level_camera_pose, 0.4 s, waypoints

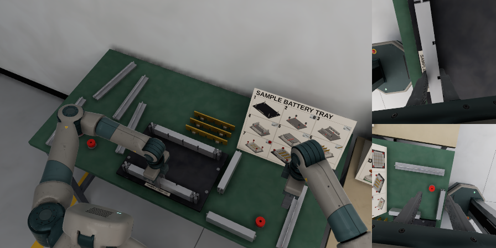R 297 1127 508, 0 100 0, -45 0 -89, 60. L -156 1412 708, 0 100 0, 45 0 89, 28. Base. Camera 1455, -3 81 58, 100 3 0
R574782377500600500455500411060 L461853427500600500545500589028 B500500500

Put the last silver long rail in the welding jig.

R567792377500600500454500411054 L461851427500600500545500589044
